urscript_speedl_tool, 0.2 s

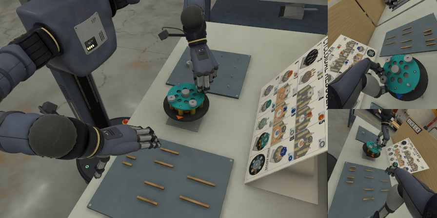R -141 515 331, 0 100 0, 78 0 63, 96, tips 15 -26 115, 21 119 115, 4 121 117, -12 121 113, -28 117 92. L 63 591 644, 0 100 0, -25 0 97, 26, tips 15 -26 125, 24 -67 125, 6 -67 125, -10 -40 62, -21 -39 56. Base. Camera 707, -7 73 68, 100 9 0

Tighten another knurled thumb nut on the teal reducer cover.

speedl(in_tool([0.000, 0.000, 0.000, 0.00, 0.00, 0.00]), a=5) # right
rq_move(0) # right
set_thumb([0.000, 0.000, 0.000]) # right
set_index([0.000, 0.000, 0.000]) # right
set_middle([0.000, 0.000, 0.000]) # right
set_ring([0.000, 0.000, 0.000]) # right
set_little([0.000, 0.000, 0.000]) # right
speedl(in_tool([0.001, 0.000, -0.002, 0.00, -0.01, -1.67]), a=5) # left
rq_move(186) # left
set_thumb([0.000, 0.000, 0.000]) # left
set_index([0.000, 0.000, 0.000]) # left
set_middle([0.000, 0.000, 0.000]) # left
set_ring([0.001, 0.001, 0.006]) # left
set_little([0.000, 0.000, 0.000]) # left
set_base([0.000, 0.000, 0.00])
